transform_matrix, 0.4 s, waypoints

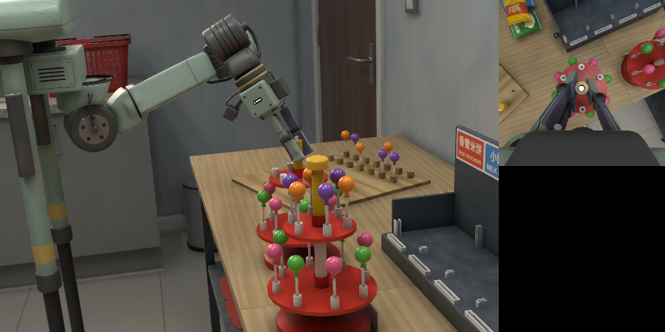R 628 -361 222, 46 -20 -87, -42 -91 -1, 16. Base. Camera 358 -1520 544, 14 95 -28, 98 -17 -6
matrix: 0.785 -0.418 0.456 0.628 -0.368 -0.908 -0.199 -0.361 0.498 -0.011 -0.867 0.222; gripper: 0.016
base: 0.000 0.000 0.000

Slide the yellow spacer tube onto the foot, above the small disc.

matrix: 0.785 -0.419 0.456 0.628 -0.369 -0.908 -0.199 -0.361 0.497 -0.012 -0.867 0.221; gripper: 0.032
